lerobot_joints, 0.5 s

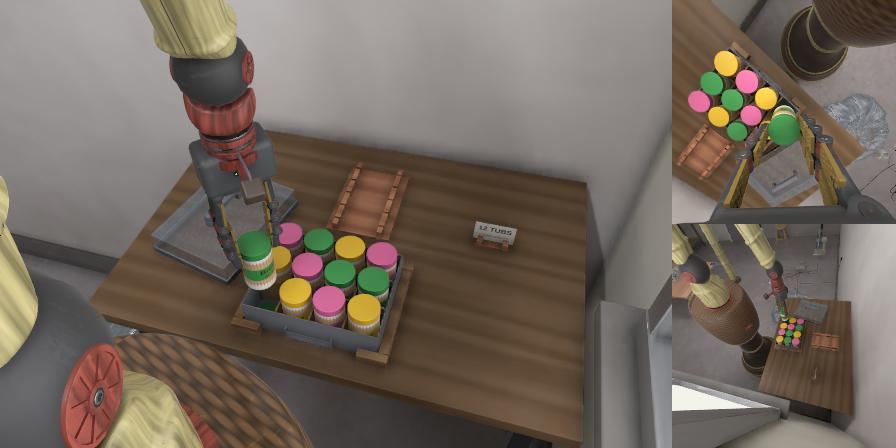R joints -31 1 49 109 0 20 -34, 366 202 182, 1 0 -100, -91 41 -1, 47. Torso joints 350. Base. Camera 46 -237 766, 52 45 -72, 63 -78 -4
{"j1.pos": -31.1, "j2.pos": 1.4, "j3.pos": 49.1, "j4.pos": 109.4, "j5.pos": -0.4, "j6.pos": 19.6, "j7.pos": -34.4, "grip.pos": 36, "t1.pos": 349.8, "forward.pos": 0.0, "left.pos": 0.0, "turn_left.pos": 0.0}

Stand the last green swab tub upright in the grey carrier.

{"j1.pos": -31.1, "j2.pos": 8.2, "j3.pos": 52.8, "j4.pos": 105.1, "j5.pos": -0.5, "j6.pos": 13.5, "j7.pos": -34.2, "grip.pos": 34, "t1.pos": 349.7, "forward.pos": 0.2, "left.pos": 0.1, "turn_left.pos": 0.0}
